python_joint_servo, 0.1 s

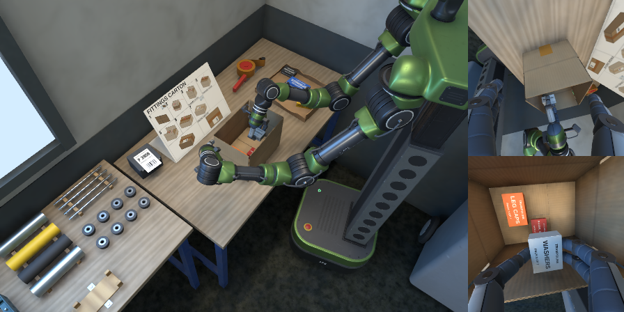R joints -37 26 90 20 -89 146, 512 141 188, -2 -11 -99, -24 -96 12, 40, tips 0 -29 145, 12 29 147, -12 29 147. L joints 33 32 79 67 -102 148, 586 356 251, -13 -62 -78, 84 -49 25, 126, tips 0 75 146, 12 -74 147, -12 -74 146. Torso joints 657. Base. Camera 246 1070 1368, 22 -54 -82, -92 -39 1
right.servo_j([-0.650, 0.461, 1.575, 0.346, -1.558, 2.547])
right.gripper.move(0.040)
right.move_thumb(0.000, -0.029, 0.145)
right.move_index(0.012, 0.029, 0.147)
right.move_middle(-0.012, 0.029, 0.147)
left.servo_j([0.574, 0.554, 1.387, 1.165, -1.781, 2.578])
left.gripper.move(0.126)
left.move_thumb(0.000, 0.075, 0.146)
left.move_index(0.012, -0.074, 0.147)
left.move_middle(-0.012, -0.074, 0.146)
torso.move(0.657)
base.move(0.000, 0.000, 0.000)

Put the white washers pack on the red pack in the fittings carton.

right.servo_j([-0.661, 0.418, 1.434, 0.349, -1.374, 2.489])
right.gripper.move(0.025)
right.move_thumb(0.000, -0.017, 0.142)
right.move_index(0.012, 0.020, 0.145)
right.move_middle(-0.012, 0.020, 0.145)
